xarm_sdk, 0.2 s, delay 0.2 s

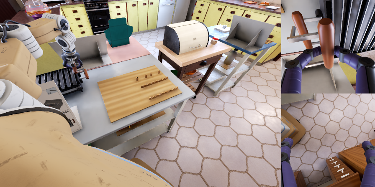R 247 -375 434, 42 11 -90, 64 -74 21, 126, tips 0 -74 146, 0 74 147. L 333 760 178, 2 44 -90, -88 44 20, 16, tips 0 16 145, 0 -17 146. Base. Head 34 49. Camera 81 45 611, 54 37 -75, 56 -83 0
right.set_servo_cartesian([246.8, -375.3, 433.9, 167.0, -22.3, 46.2])
right.set_gripper_position(850)
right.move_thumb(0.0, -74.4, 146.1)
right.move_index(0.0, 73.6, 146.7)
left.set_servo_cartesian([332.9, 760.3, 177.8, 167.7, 23.0, -121.4])
left.set_gripper_position(111)
left.move_thumb(0.0, 16.4, 144.9)
left.move_index(0.0, -16.7, 145.7)
base.move(0.0, 0.0, 0.0)
head.move(34.4, 48.7)

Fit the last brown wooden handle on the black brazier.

right.set_servo_cartesian([246.0, -374.7, 434.2, 167.0, -22.3, 46.2])
left.set_servo_cartesian([331.9, 760.9, 177.9, 167.6, 23.0, -121.4])
left.set_gripper_position(13)
left.move_thumb(0.0, -9.8, 131.2)
left.move_index(0.0, 21.3, 122.8)
base.move(-102.6, 57.7, -0.2)
